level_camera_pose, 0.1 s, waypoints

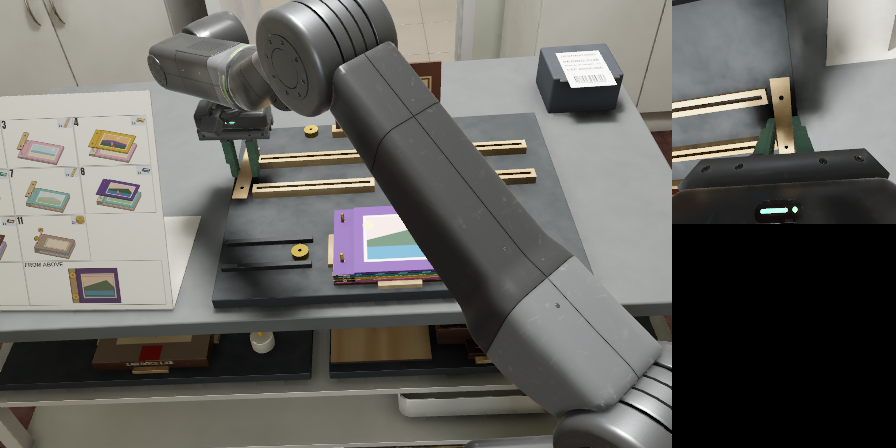R -204 663 843, 0 100 0, -100 0 7, 23. Base. Camera 1586, -6 69 72, 100 8 0
R449666461500600500400500507023 B500500500

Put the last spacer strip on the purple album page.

R450661460500600499400500508000
